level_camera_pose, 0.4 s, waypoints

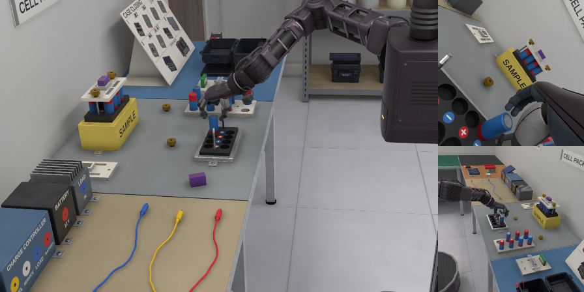R -55 707 1543, -17 96 24, -97 -21 15, 35, tips 12 15 104, 20 63 105, 5 63 105, -9 33 54, -18 33 47. Base. Camera 1562, -3 46 89, 100 5 0
R486677636483596524403479515035t500500500i500500500m500500500r500500500l500500500 B500500500

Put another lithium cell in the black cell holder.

R489660641483595525403479515035t500499500r500501501l500500503
